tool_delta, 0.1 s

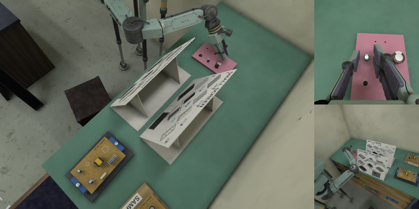R 390 870 667, 52 74 -42, -62 0 -78, 29. Base. Camera 925, 3 92 39, 100 -3 0

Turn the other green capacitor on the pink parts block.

R496500504500500500500 B500500500
